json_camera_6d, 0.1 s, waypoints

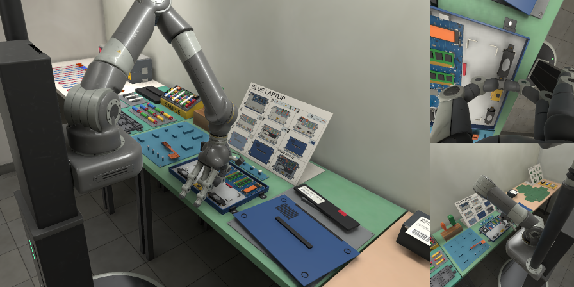R -9 151 1190, -10 90 43, -61 29 -74, 9, tips 0 -19 156, 30 120 162, 0 13 157, -30 123 159. Base. Camera 737, 5 -88 -47
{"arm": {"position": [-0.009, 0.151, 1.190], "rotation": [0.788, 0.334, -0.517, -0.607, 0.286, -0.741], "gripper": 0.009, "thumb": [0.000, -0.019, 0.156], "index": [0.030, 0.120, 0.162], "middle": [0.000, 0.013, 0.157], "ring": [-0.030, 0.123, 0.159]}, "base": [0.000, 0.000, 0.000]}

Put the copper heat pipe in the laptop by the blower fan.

{"arm": {"position": [-0.048, 0.112, 1.237], "rotation": [0.987, 0.136, -0.084, -0.135, 0.427, -0.894], "gripper": 0.016, "thumb": [0.000, -0.022, 0.158], "index": [0.030, 0.125, 0.158], "middle": [0.000, 0.019, 0.160], "ring": [-0.030, 0.125, 0.157]}, "base": [0.000, 0.000, 0.000]}
